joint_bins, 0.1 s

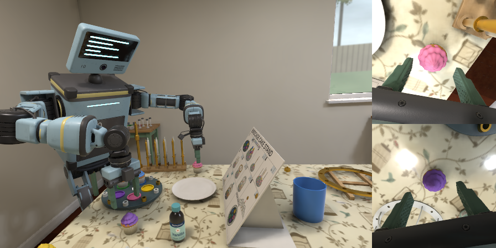R joints 112 29 -99 78 -89 79 -131, 580 -180 119, -1 0 -100, 0 100 0, 74. L joints 103 55 -95 100 81 -78 91, 496 312 80, 0 1 -100, -70 71 1, 70. Torso joints 430. Base. Camera 1138 -480 470, -66 73 -19, 75 66 -6

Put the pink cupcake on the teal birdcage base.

128 128 128 128 128 128 128 172 124 125 125 124 125 134 128 155 128 128 128 128
